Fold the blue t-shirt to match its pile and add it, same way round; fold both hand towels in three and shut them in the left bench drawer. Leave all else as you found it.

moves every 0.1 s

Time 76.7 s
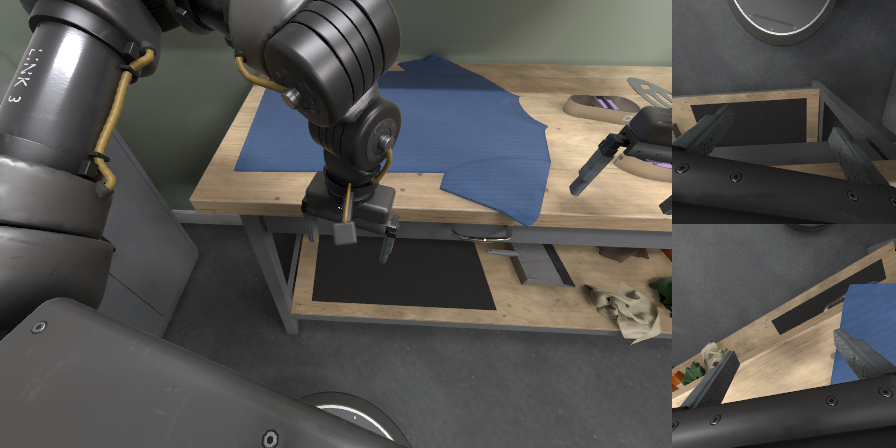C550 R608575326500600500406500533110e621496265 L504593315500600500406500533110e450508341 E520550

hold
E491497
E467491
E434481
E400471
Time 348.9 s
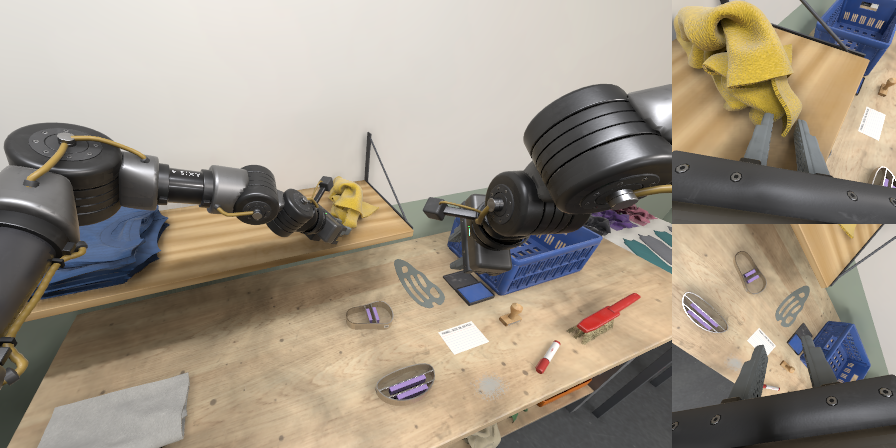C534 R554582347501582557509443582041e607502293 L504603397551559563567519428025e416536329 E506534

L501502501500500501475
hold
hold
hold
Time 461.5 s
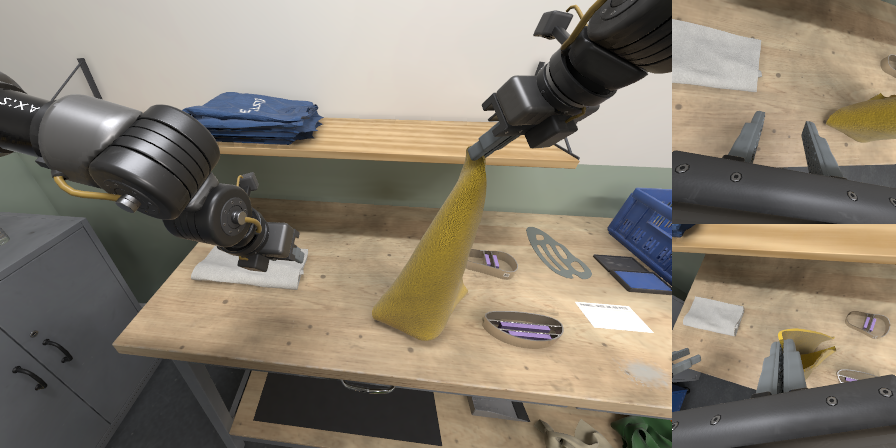C534 R552536353476576561595503532003e618495276 L476586348526579556596487473044e402508312 E506534

R496469505507497500500 L496497502506503497500
R497470505506498500500 L497498502506503497500
R498476504505498500500 L498499502505503497500
R498483504504498500500 L498499502504503498500
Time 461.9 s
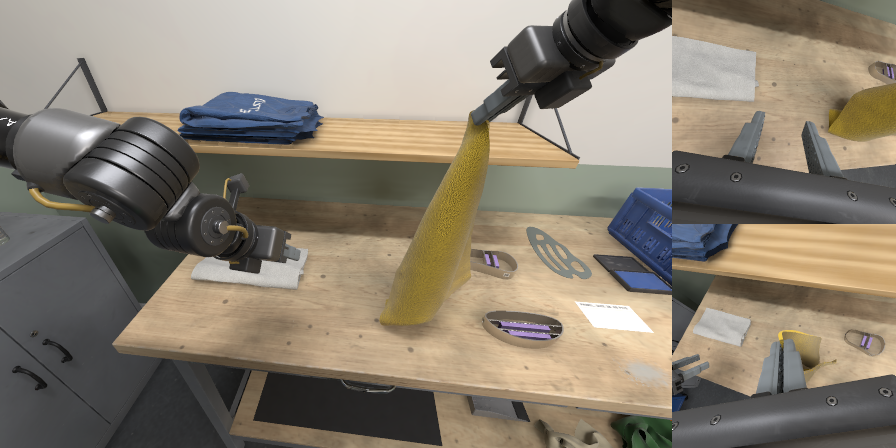C534 R551524355474571566593501536003e616492274 L475585349532573561594485468044e396511312 E506534

R499491502
hold
R500499500
hold
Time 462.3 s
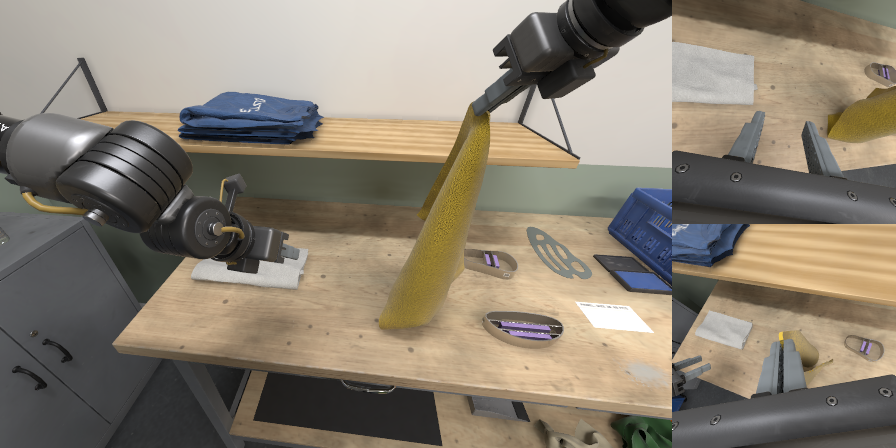C534 R551522356473569567593500537003e616491274 L474585349534571562593485466044e395512311 E506534

R500500500
hold
hold
R500496499e499495499 L500496500e502493499
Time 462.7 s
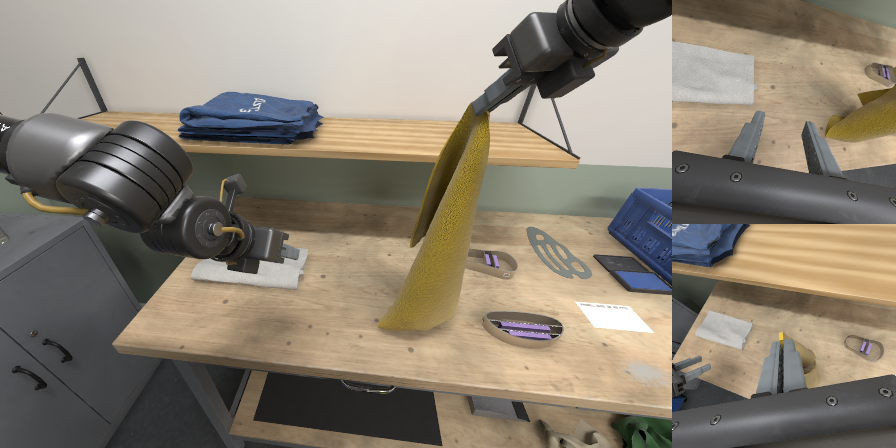C534 R551522356473569567593500537003e616491274 L474585349533571562593485467044e395512311 E506534

R500490499e499488499 L500490500e502487499
R500482499e500481499 L500482499e501481500
R500476499e499477500 L500476499e500478500
R500471499e498475499 L500471499e500474498
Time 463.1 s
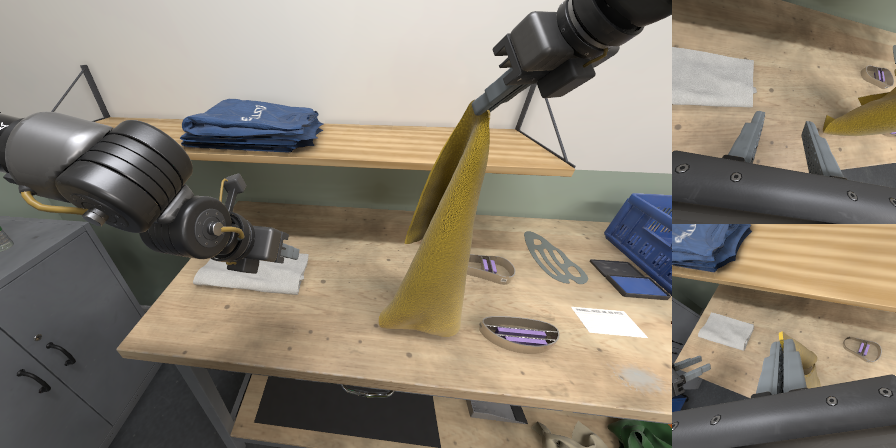C534 R551521356474569567593500537003e616491273 L474584349533571562593485467044e395512311 E506534

R500472500e498476499 L500472500e500475498
R500476500e499477500 L500476500e500477499
R500478500e499478500 L500479500e500478500
R500479500e500479500 L500479500e501479500
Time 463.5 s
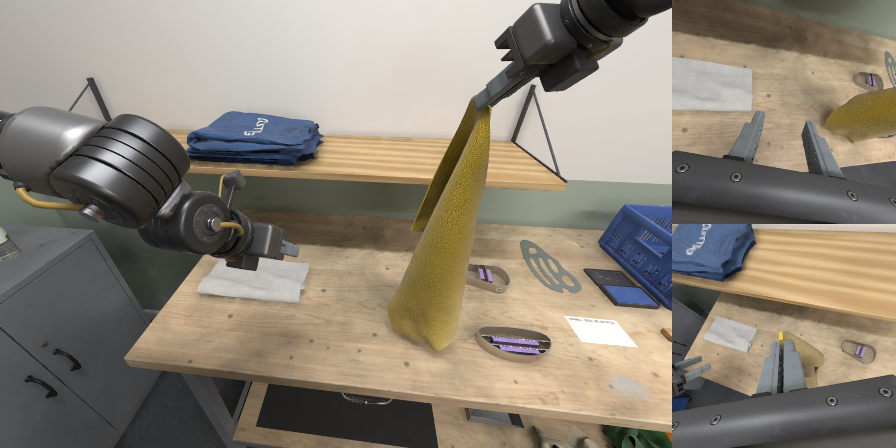C534 R551520356474569567593500537003e615490273 L474583349533571562593485467044e395511310 E506534

R500479500e500479500 L500479500e501479500
R500480499e500479501 L500479500e501479501
R500478499e500478501 L500478500e501478501
R500480500e501479501 L500480499e501479502
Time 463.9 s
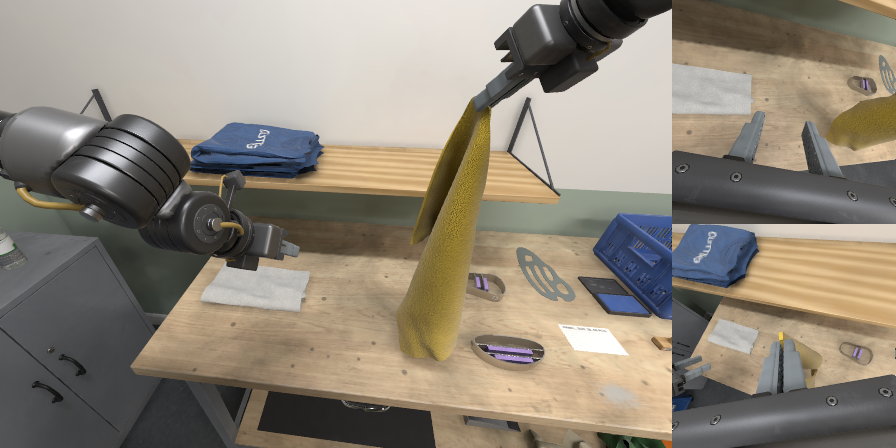C534 R551520356474569567593500537003e615490273 L475583349533571562593485467044e395511310 E506534

R500485500e502481501 L500486499e502483503
L500494500
hold
hold
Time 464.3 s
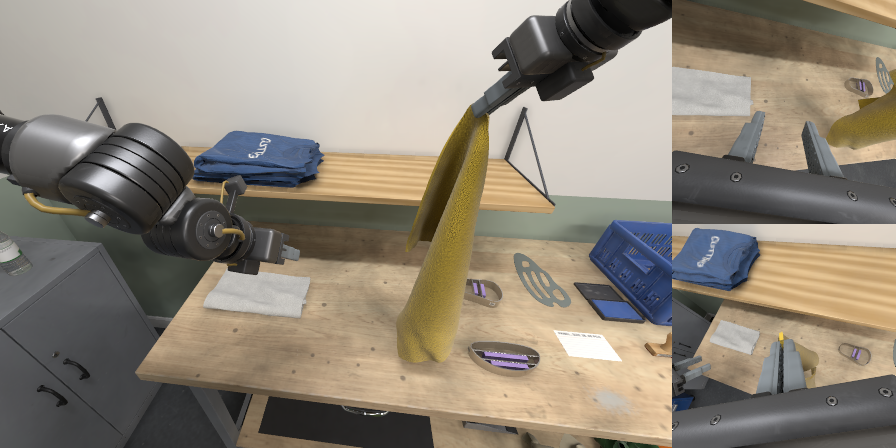C534 R551522356474569567593500537003e616491273 L475585349533571562593485467044e395512311 E506534

hold
hold
hold
hold
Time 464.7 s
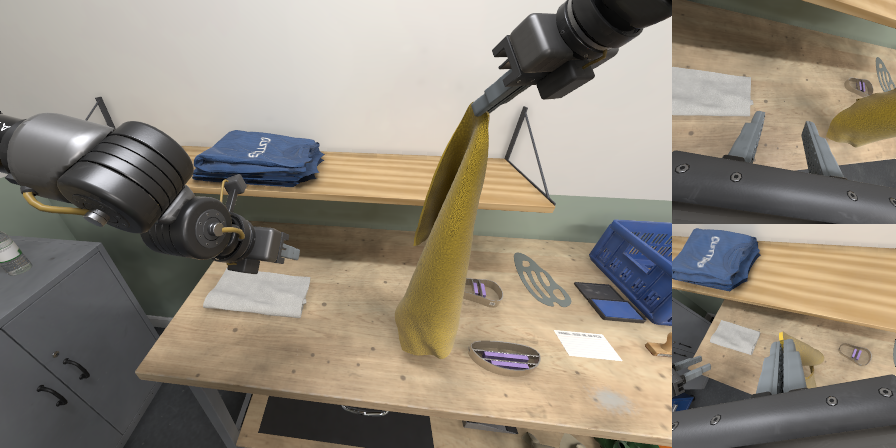C534 R551522356473569567593500537003e616491273 L475585349533571562593485467044e395512311 E506534

hold
hold
hold
hold
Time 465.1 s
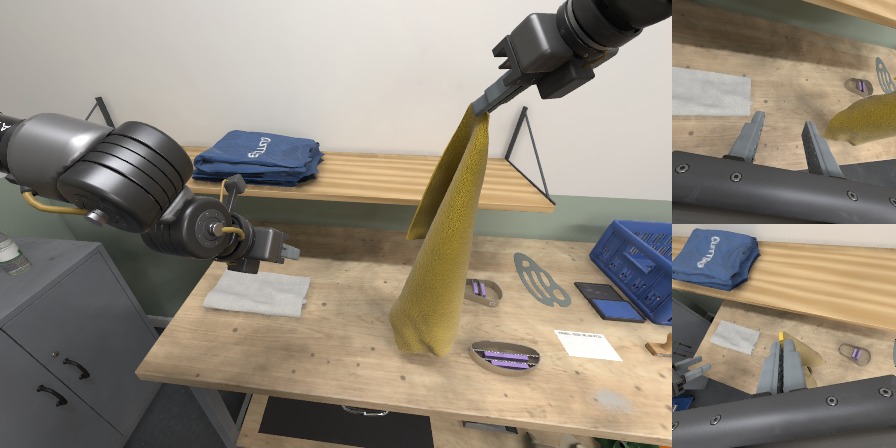C534 R551522356473569567593500537003e616491273 L475585349533571562593485467044e395512311 E506534

hold
hold
hold
hold
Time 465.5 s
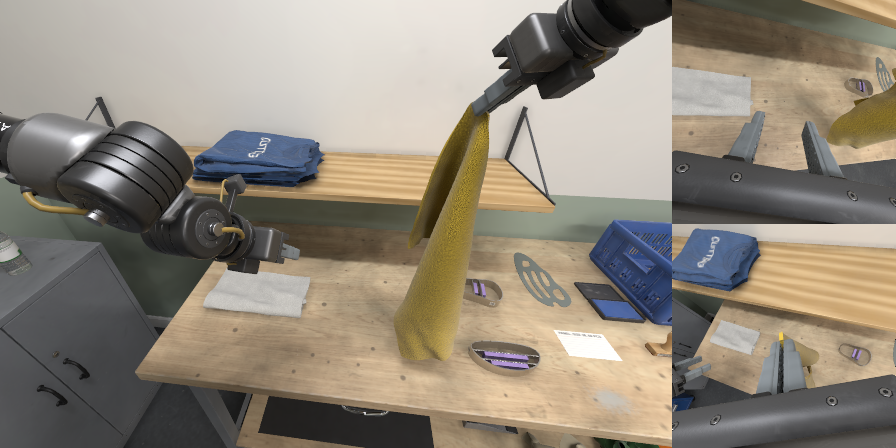C534 R551522356473569567593500537003e616491273 L475585349533571562593485467044e395512311 E506534

hold
hold
hold
hold
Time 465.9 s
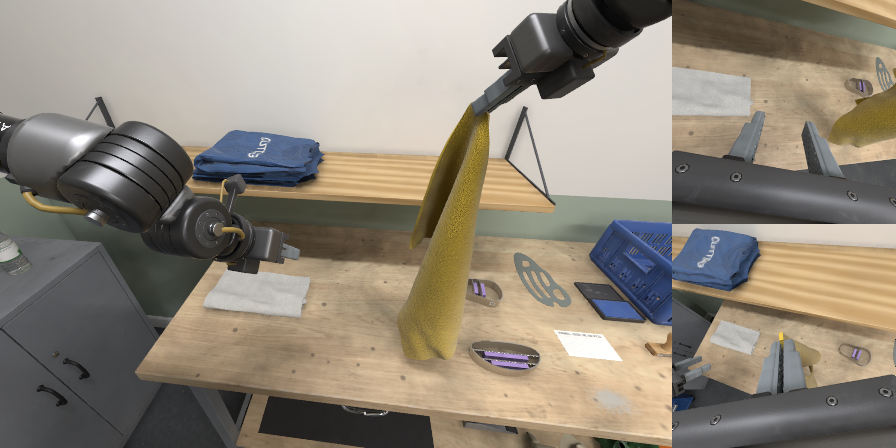C534 R551522356473569567593500537003e616491273 L475585349533571562593485467044e395512311 E506534

hold
hold
hold
hold
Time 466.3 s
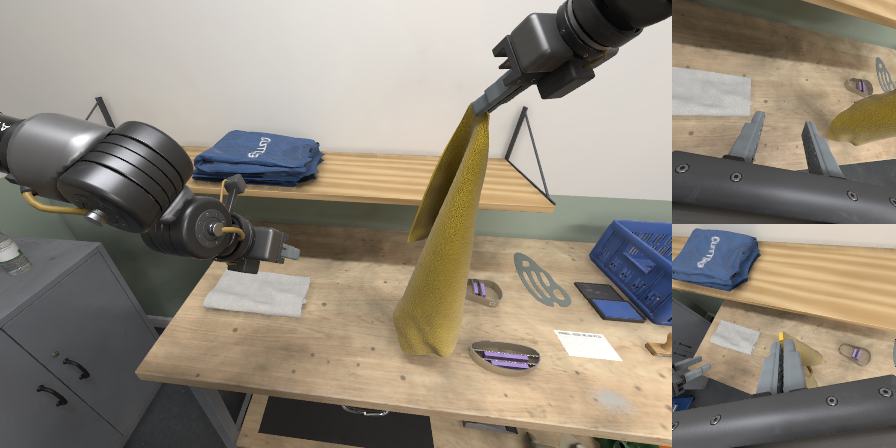C534 R551522356473569567593500537003e616491273 L475585349533571562593485467044e395512311 E506534

hold
hold
hold
hold
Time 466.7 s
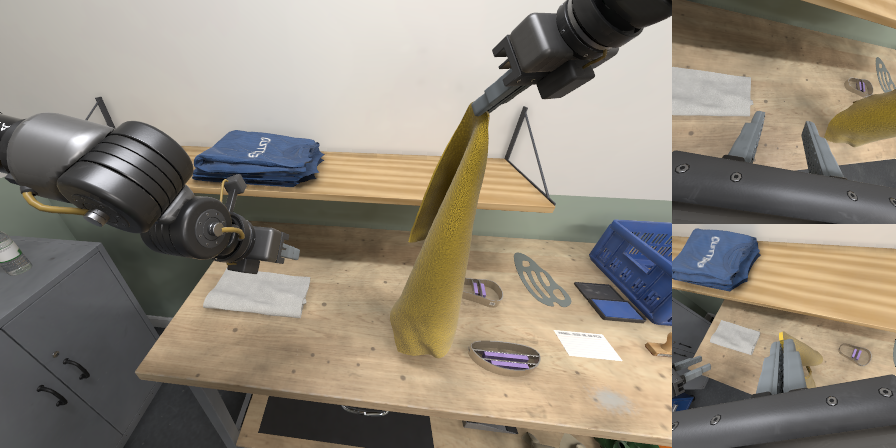C534 R551522356473569567593500537003e616491273 L475585349533571562593485467044e395512311 E506534

hold
hold
hold
hold
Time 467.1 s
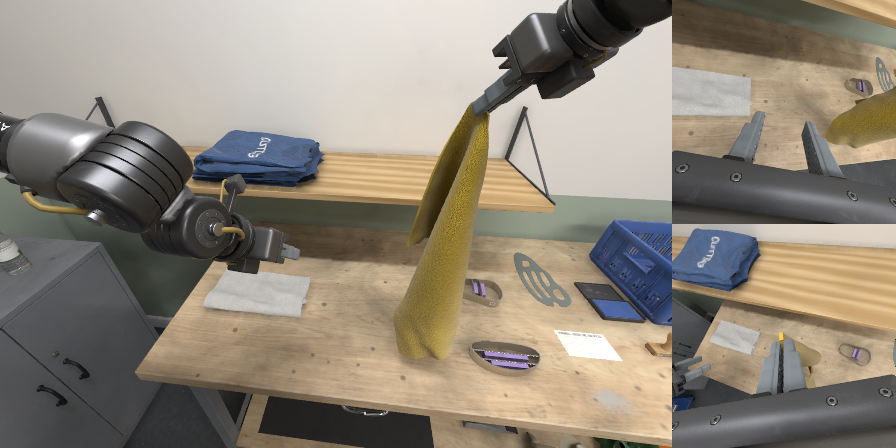C534 R551522356473569567593500537003e616491273 L475585349533571562593485467044e395512311 E506534

hold
hold
hold
hold
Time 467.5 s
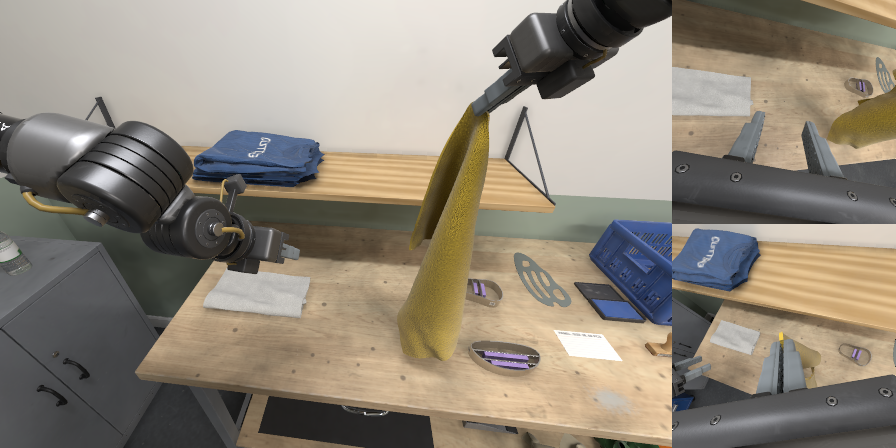C534 R551522356473569567593500537003e616491273 L475585349533571562593485467044e395512311 E506534

hold
hold
hold
hold
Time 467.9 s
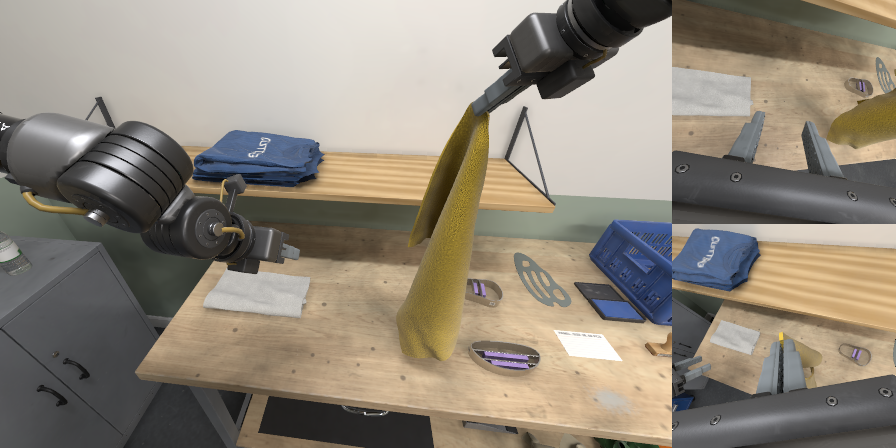C534 R551522356473569567593500537003e616491273 L475585349533571562593485467044e395512311 E506534

hold
hold
hold
hold
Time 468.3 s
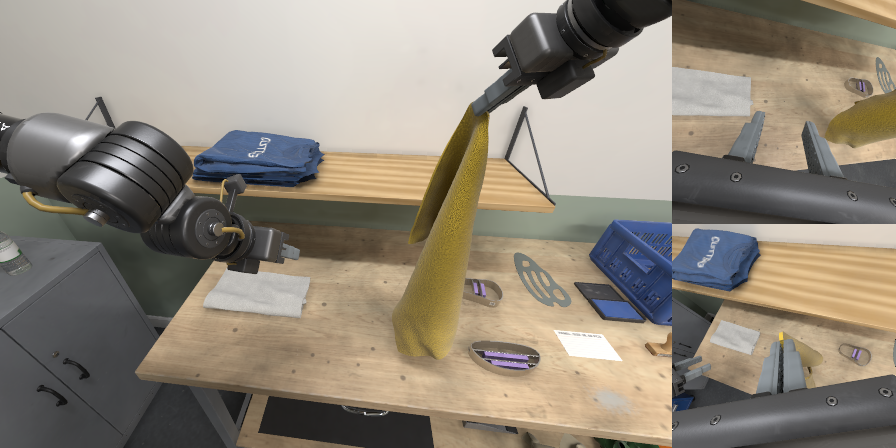C534 R551522356473569567593500537003e616491273 L475585349533571562593485467044e395512311 E506534

hold
hold
hold
hold
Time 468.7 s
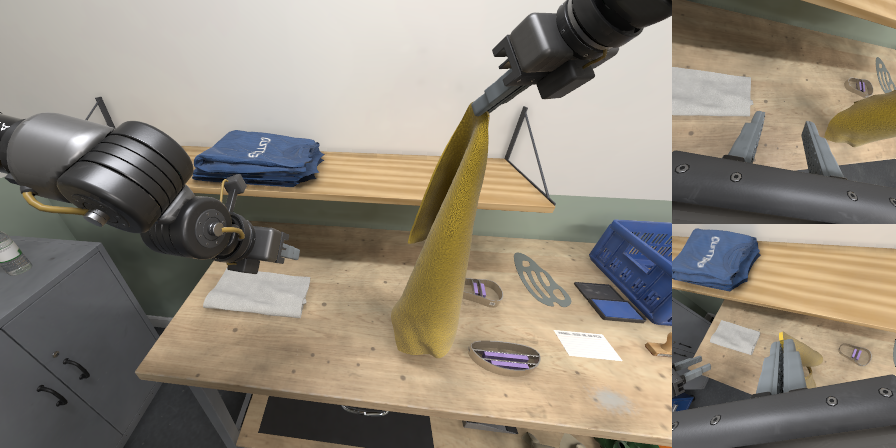C534 R551522356473569567593500537003e616491273 L475585349533571562593485467044e395512311 E506534

hold
hold
hold
hold
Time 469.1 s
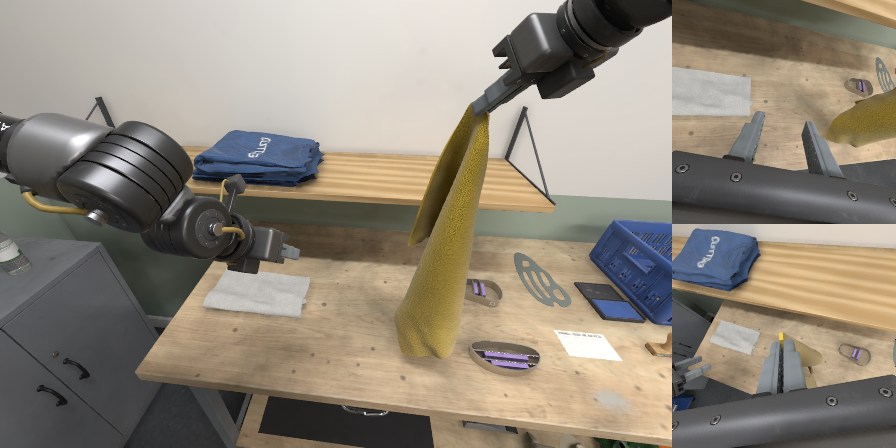C534 R551522356473569567593500537003e616491273 L475585349533571562593485467044e395512311 E506534

hold
hold
hold
hold
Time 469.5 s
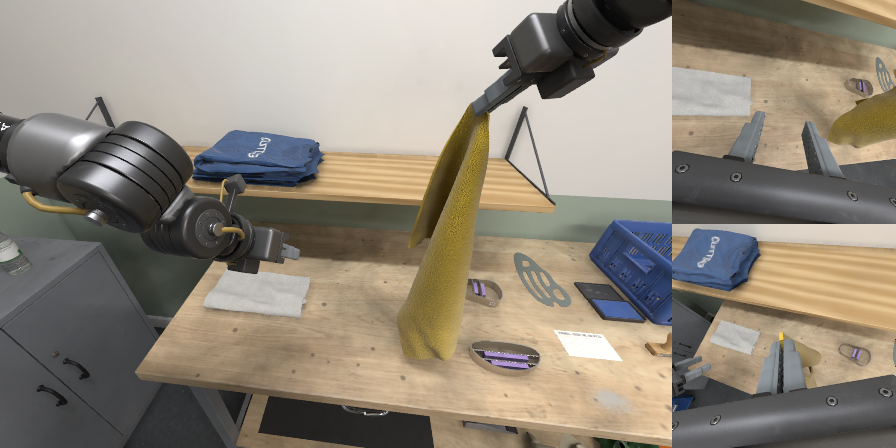C534 R551522356473569567593500537003e616491273 L475585349533571562593485467044e395512311 E506534

L506499499502501499494
L513499498505503499500
L522499498507506498500
L528498499509508498500
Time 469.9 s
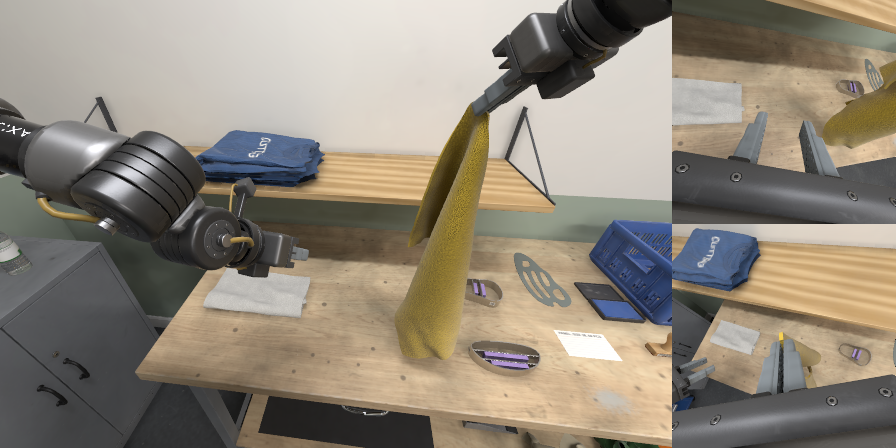C534 R551522356474569567593500537003e616491273 L481584349539566565591486460038e398513313 E506534

L530498499510508498500
L530498499510508498500
L530497499510508497500
L529498499510508497500e517512512
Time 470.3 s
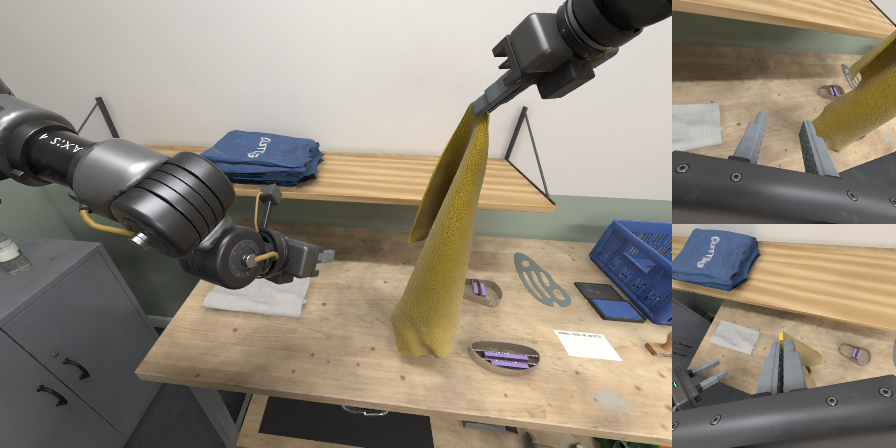C534 R551522356473569567593500537003e616491273 L494583348548555568585490448038e406516319 E506534

L529498499510508497500
L529498500510507497500
L529498500510506496500
L529498501509505495500
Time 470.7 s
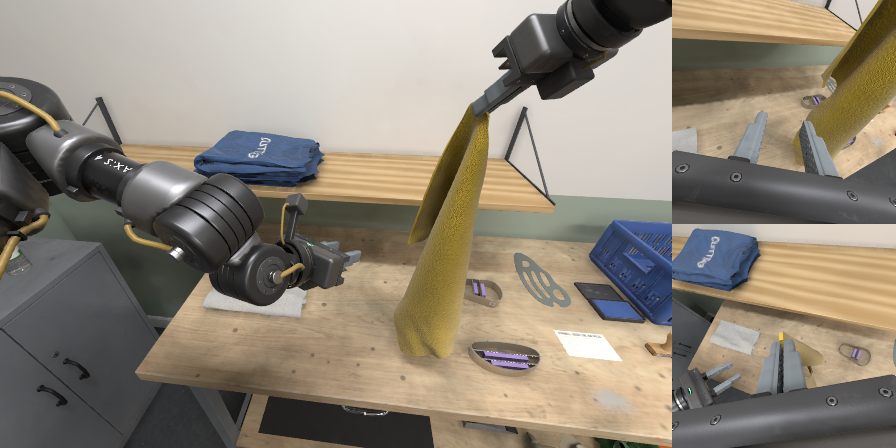C534 R551522356473569567593500537003e616491273 L506583349557543570579495439038e413523324 E506534

L529499502508505495500
L529499503508504495500
L529499504509504495500e502545511
L529499504509504495500
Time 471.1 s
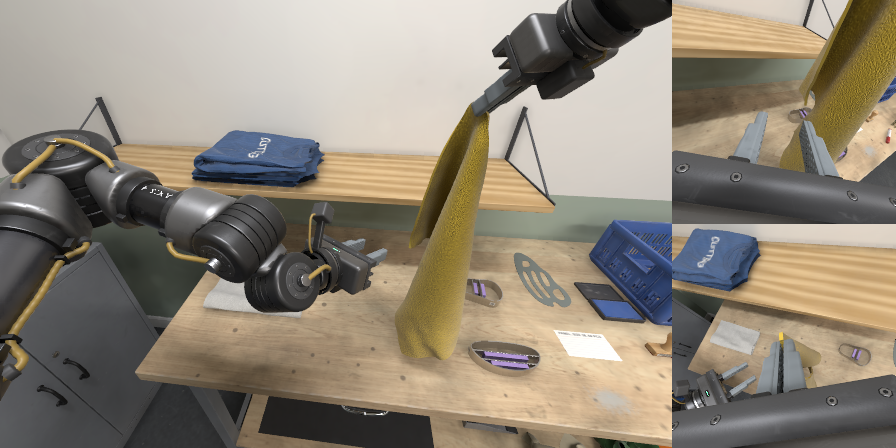C534 R551522356473569567593500537003e616491273 L518583350563531571575497434038e416538329 E506534

L529499505509504495500
L527498506508504495500
L521498506507503495500
L515497505506503496500
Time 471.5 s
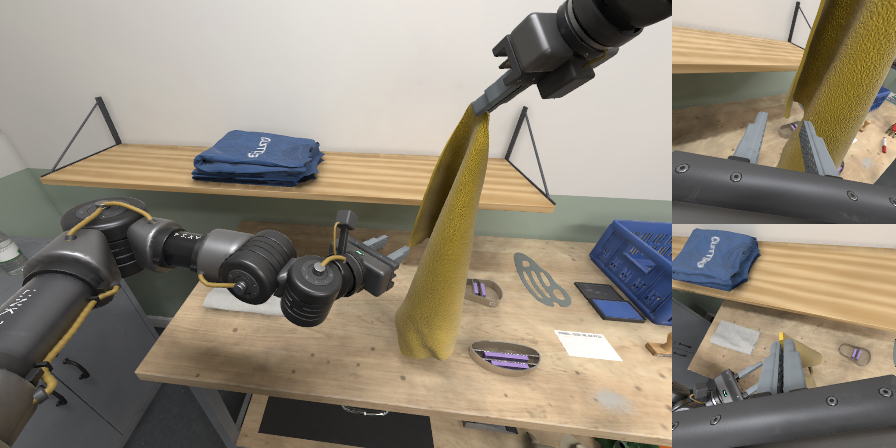C534 R551522356473569567593500537003e616491273 L528583353568520571573500431038e416562331 E506534

L508497502
hold
hold
L500499499500500499500
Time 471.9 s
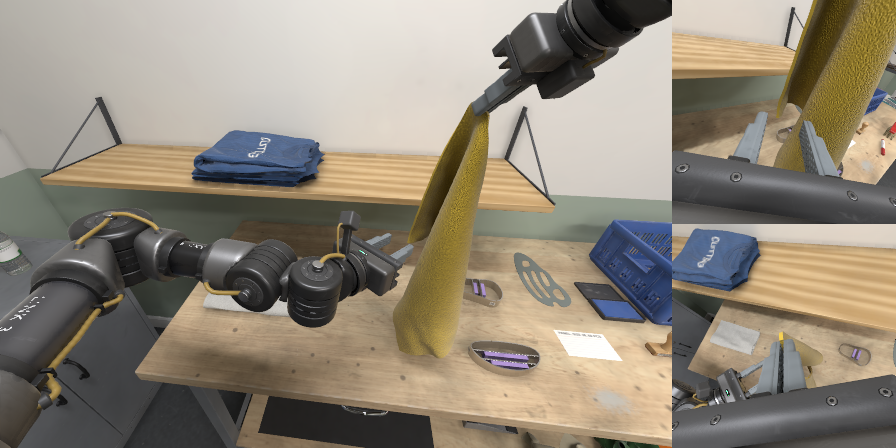C534 R551522356473569567593500537003e616491273 L530582354569517570572500430038e416567331 E506534

hold
hold
hold
hold
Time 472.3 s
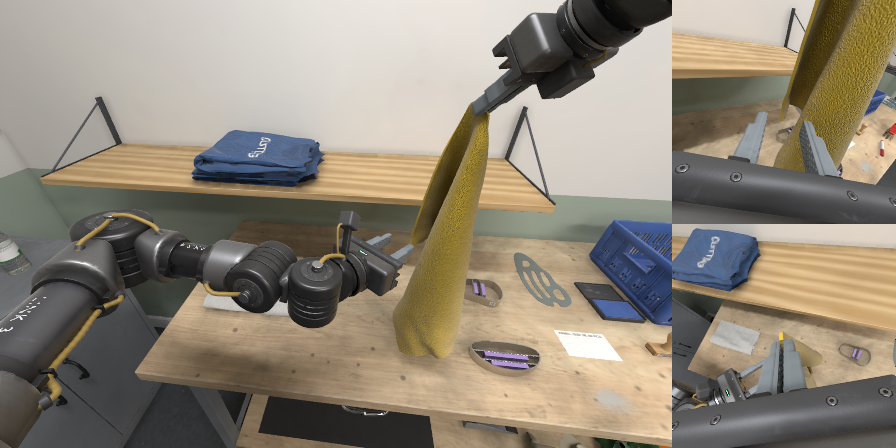C534 R551522356473569567593500537003e616491273 L530582353569517571572500430038e416567331 E506534

hold
hold
hold
hold
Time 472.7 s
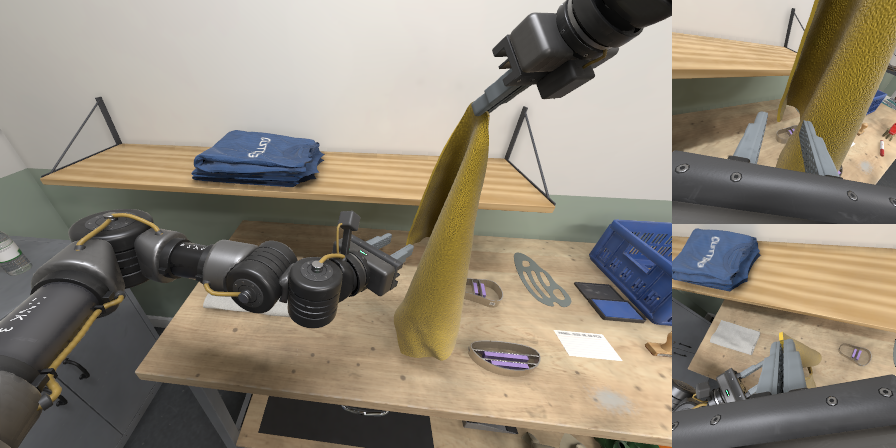C534 R551522356473569567593500537003e616491273 L530582353569517571572500430038e416567331 E506534

hold
hold
hold
hold
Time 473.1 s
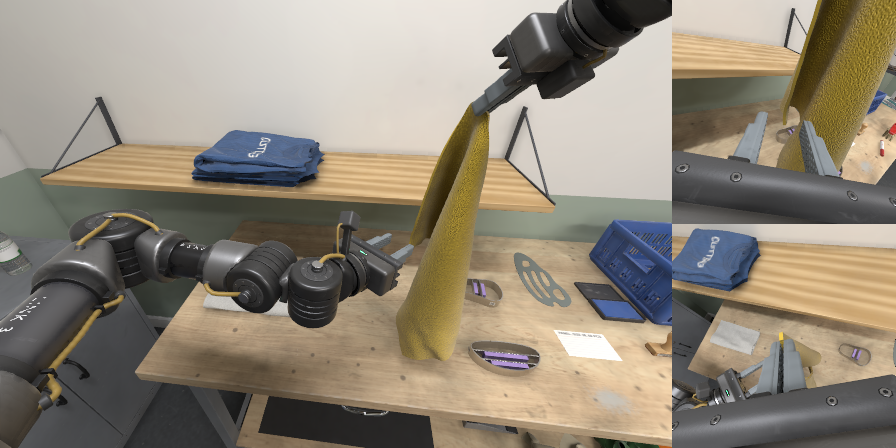C534 R551522356473569567593500537003e616491273 L530582353569517571572500430038e416567331 E506534

hold
hold
hold
L500500500
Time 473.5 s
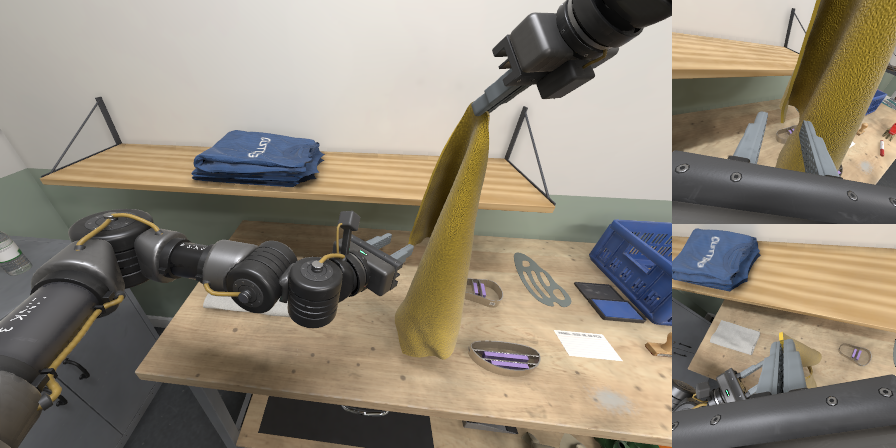C534 R551522356473569567593500537003e616491273 L530582353569517571572500430038e416567331 E506534

hold
hold
hold
hold
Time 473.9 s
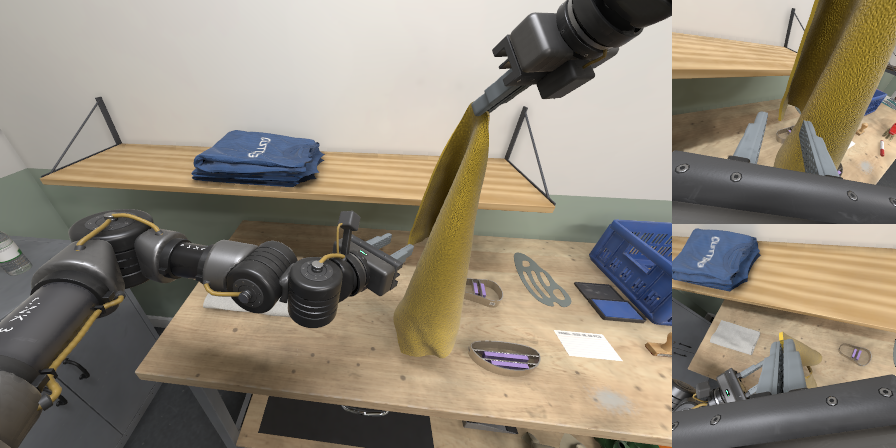C534 R551522356473569567593500537003e616491273 L530582354569517571572500430038e416567331 E506534

hold
hold
hold
hold
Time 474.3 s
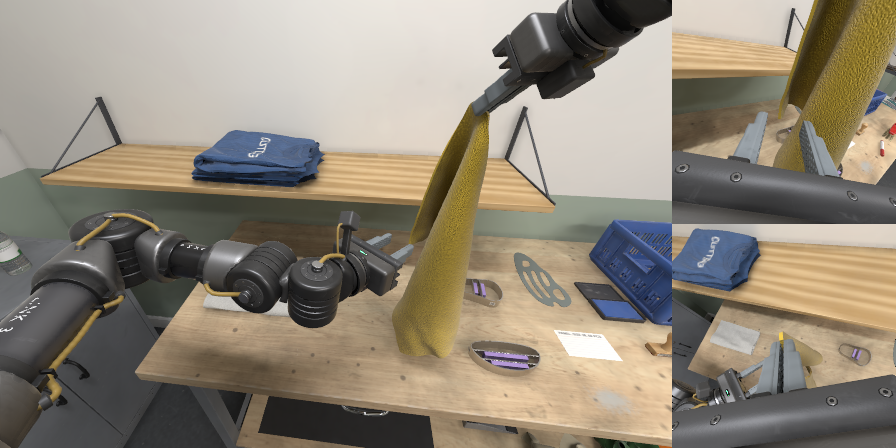C534 R551522356473569567593500537003e616491273 L530582354569517571572500430038e416567331 E506534

hold
hold
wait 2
L501500502500500500492
L504501504
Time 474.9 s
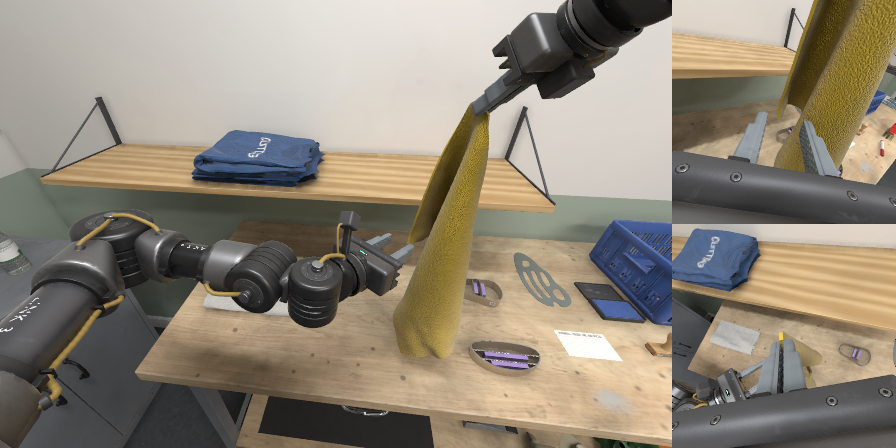C534 R551522356473569567593500537003e616491273 L530582354569517571572500430038e416567331 E506534

L506502506
L508503508
L508503510
L508503509
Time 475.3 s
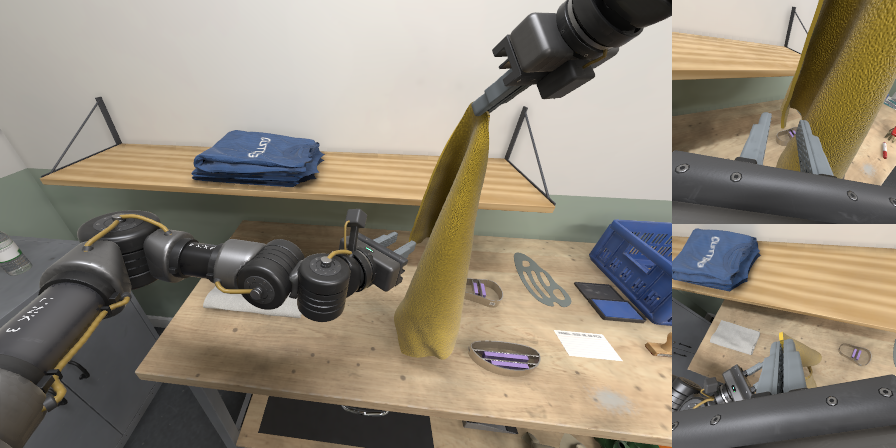C534 R551522356473569567593500537003e616491273 L533583357569517571572500430030e419568331 E506534

L508503509
L509503509
L509503509
L508503509
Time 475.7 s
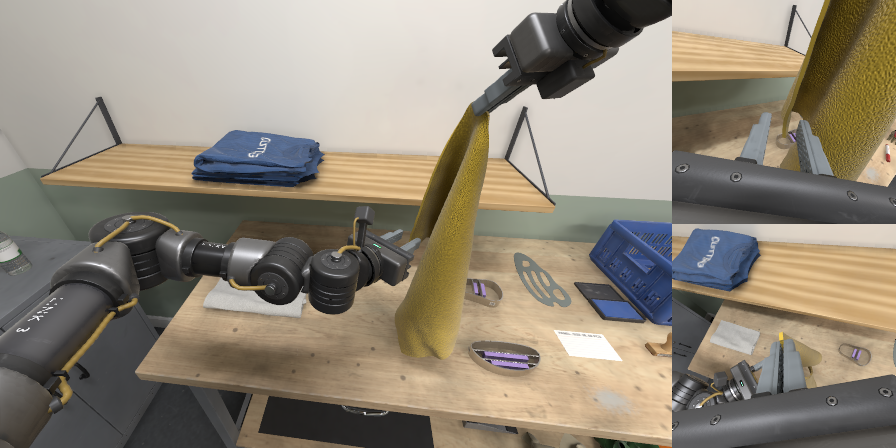C534 R551522356473569567593500537003e616491273 L537584361569517571572500430030e422569332 E506534

L508503509
L508503509
L508503510
L508503509
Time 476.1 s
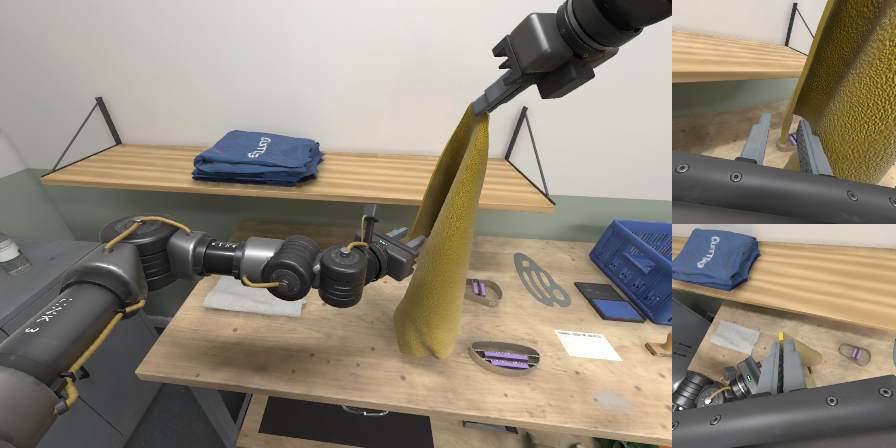C534 R551522356473569567593500537003e616491273 L540586365569517571572500430030e425570332 E506534

L507502507
L505501505
hold
L501500501
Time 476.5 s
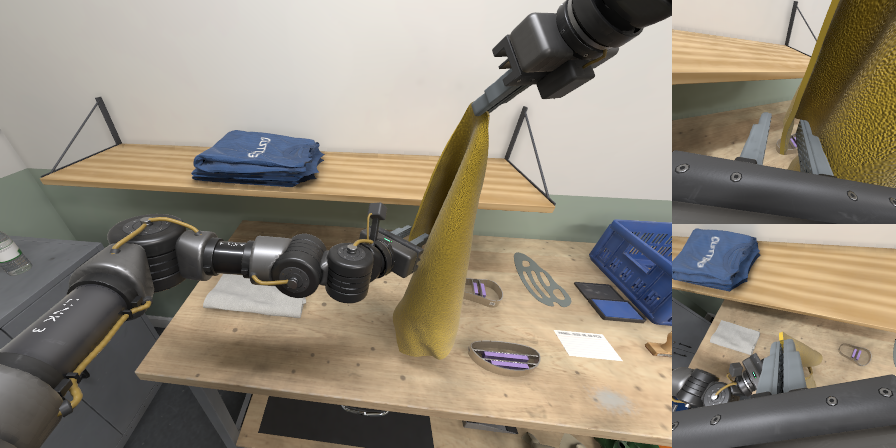C534 R551522356473569567593500537003e616491273 L542587368569517570572500430030e427570332 E506534

L500500500
hold
hold
hold
hold
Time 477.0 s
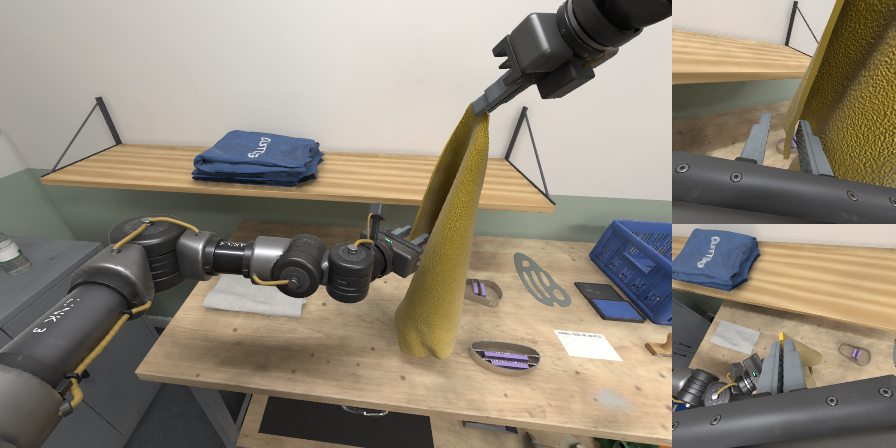C534 R551522356473569567593500537003e616491273 L542587368569517571572500430030e427570332 E506534

hold
L500500500500500500470
hold
hold
hold
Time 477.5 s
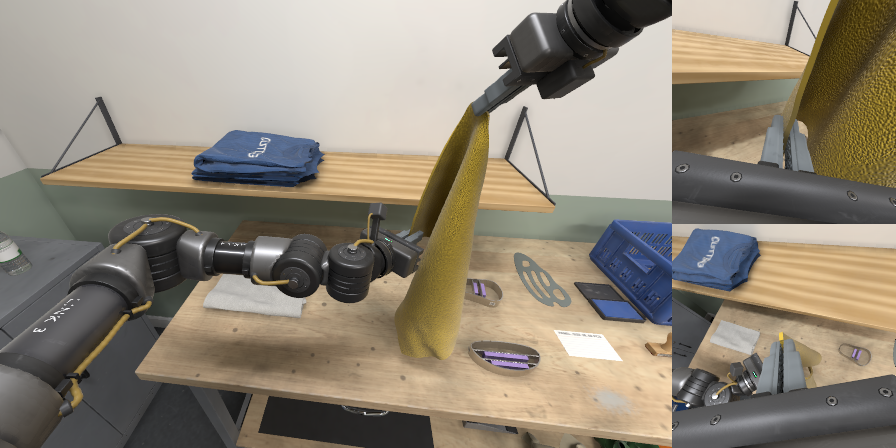C534 R551522356473569567593500537003e616491273 L542587368569517571572500430003e427570332 E506534

hold
hold
hold
hold
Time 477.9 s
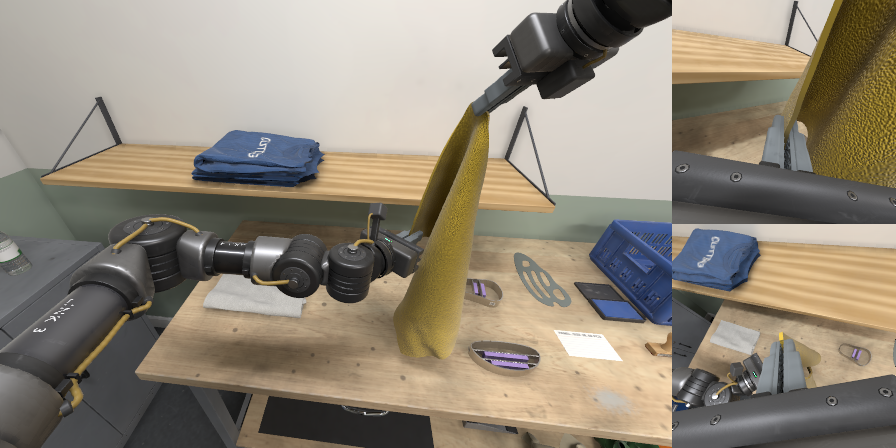C534 R551522356473569567593500537003e616491273 L542587368569517571572500430003e427570332 E506534

hold
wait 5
L495498499501500503500
R501499499501498500500 L490496498501499506500
R501499499501497500500 L484494498502498509500
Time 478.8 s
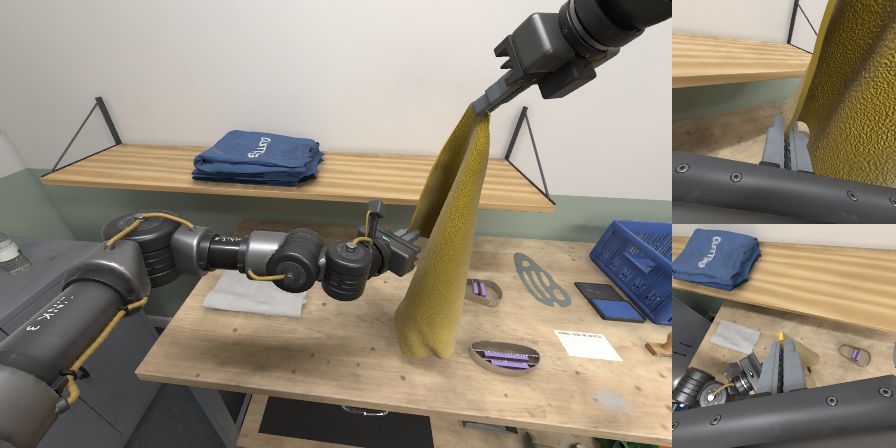C534 R551522356472569567592500538003e617491273 L540586367567520571572504431003e426568332 E506534

R502499498501496500500 L481493497502497511500
R503499498501496500500 L479491496503497513500
R503499498501496500500 L479491496503497514500
R503499498501496500500 L479490497503497514500
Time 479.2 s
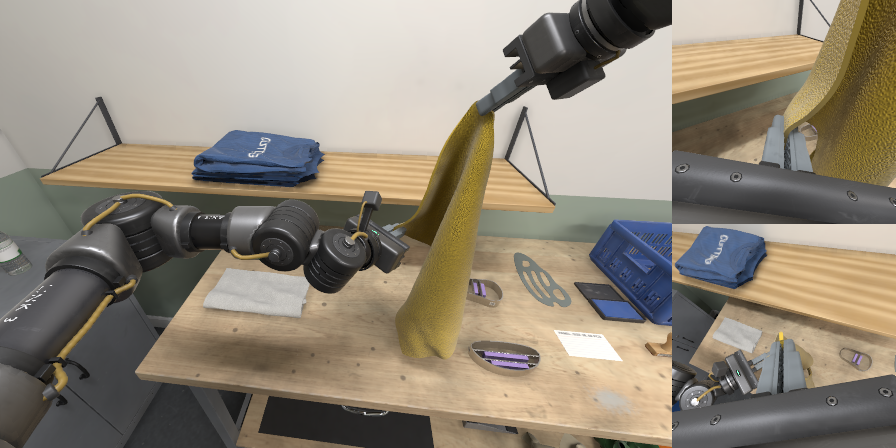C534 R552521355469568566590499543003e619493272 L531582366560528575572520434003e424560332 E506534

R502499497501496500500 L479489497502496513500
R502499497501496500500 L480488496502496513500
R503499497501496500500 L481487496503497514500
R503499496501496500500 L482486496502498514500e514451495
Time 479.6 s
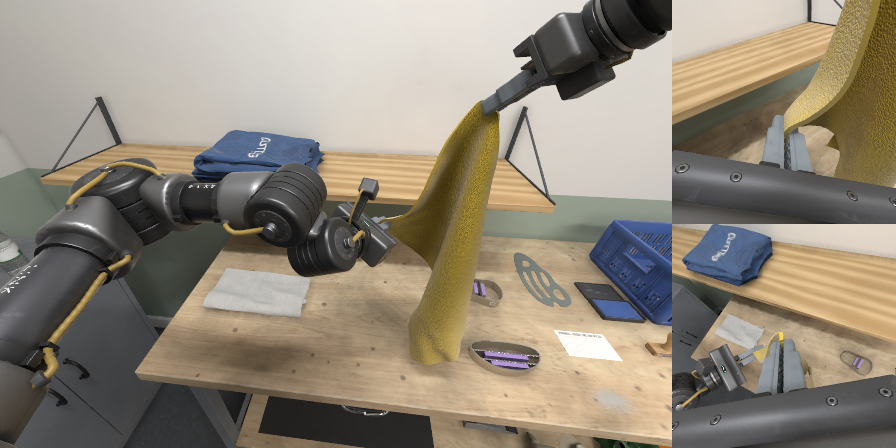C534 R553521354465567565588499548003e622495271 L523577364552535578570536438003e428548333 E506534

R503499496501496500500 L482486495501499514500e510444491
R503499496501495500500 L481485494501500514500e505446488
R502499495501494500500 L480484494501500514500e500450486
R502499494502494500500 L481483494500501514500e497451483
